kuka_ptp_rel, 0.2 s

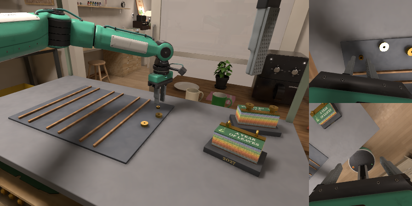R joints 118 27 -90 102 -63 97 -103, 497 -59 334, 0 0 -100, 0 -100 0, 110. L joints 94 54 -107 70 97 -78 -54, 681 485 50, 0 0 -100, -94 -35 0, 30. Torso joints 619. Base. Camera 269 -131 387, 48 76 -43, 86 -51 4

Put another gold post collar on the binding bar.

L: PTP_REL {A1 -1.82, A2 0.03, A3 0.12, A4 -0.13, A5 -0.52, A6 1.63, A7 -0.04}
